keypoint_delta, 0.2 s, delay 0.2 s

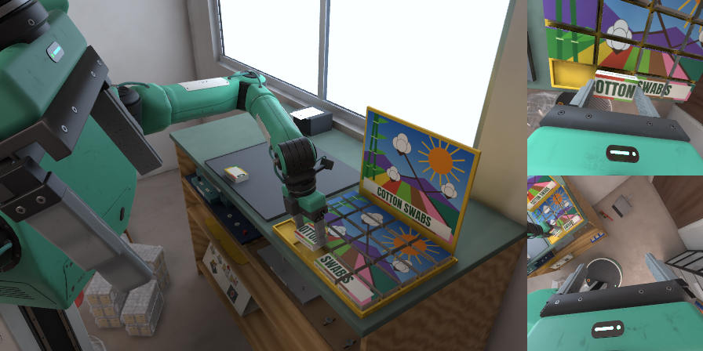R -95 153 224, 37 92 14, 15 8 -98, 110. L 84 606 741, 16 99 -3, 51 -11 -85, 74. Base. Camera 673, -2 51 86, 100 5 0

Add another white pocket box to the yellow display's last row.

R500500500 L500516498495502505501499499 B500500500
